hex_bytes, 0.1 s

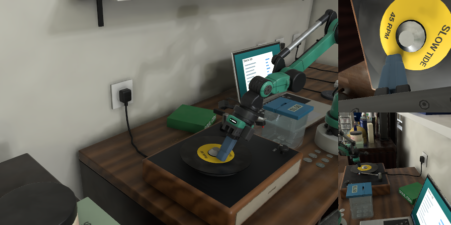R 130 399 643, -43 87 -22, 58 46 67, 0. Camera 508, 1 41 91, 100 -2 0

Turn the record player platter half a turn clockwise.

800800800800800800FFF
